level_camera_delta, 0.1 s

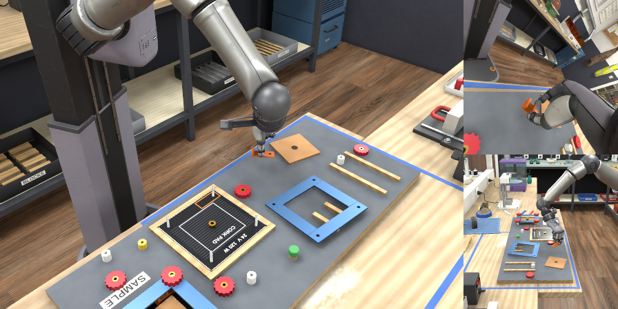R 63 585 776, 1 100 1, 5 -1 100, 8, tips 13 23 104, 13 51 105, 5 38 53, -8 36 47. Camera 660, 0 61 79, 100 0 0

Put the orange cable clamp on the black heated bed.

R462500463499462501492t501514496i502486495m500500500r500500500
